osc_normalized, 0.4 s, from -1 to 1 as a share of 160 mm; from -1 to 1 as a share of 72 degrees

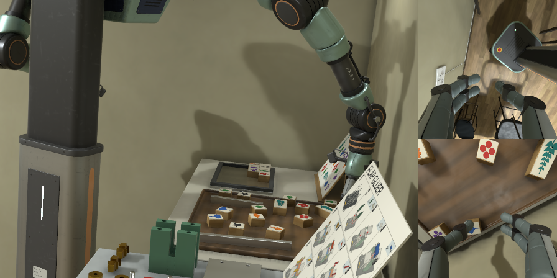R 163 -686 81, 1 0 -100, 100 -9 1, 46, tips 0 -32 146, 12 31 147, -12 31 147. L 220 229 119, 0 0 -100, -82 -58 0, 25, tips 0 22 145, 12 -21 146, -12 -21 146. Base. Camera -1356 -1098 560, 86 47 -21, 49 -87 9

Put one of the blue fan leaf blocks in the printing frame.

[-0.206, -0.164, -0.043, -0.001, 0.009, 0.051, 0.26, 0.000, 0.000, 0.000, 0.000, 0.000, 0.000, 0.000, 0.000, 0.000, -0.003, 0.000, 0.000, 0.000, 0.000, 0.000, 0.59, 0.000, 0.000, 0.000, 0.000, 0.000, 0.000, 0.000, 0.000, 0.000, 0.000, 0.000, 0.000]
